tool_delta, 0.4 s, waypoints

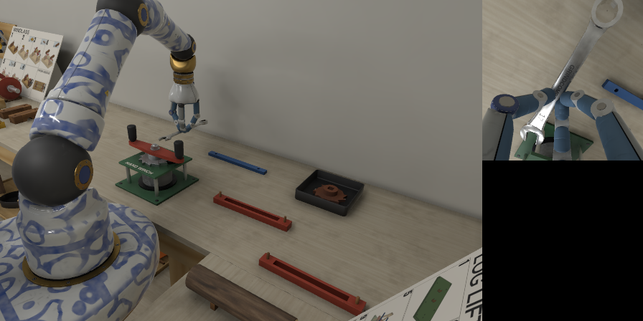R -163 435 1062, -1 100 1, 81 2 -58, 4, tips 0 -19 146, 6 1 146, -4 1 146. Base. Camera 517, 1 46 89, 100 -3 0

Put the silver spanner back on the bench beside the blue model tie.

R439536406508499493513t500520489i474487479m526486478 B500500500
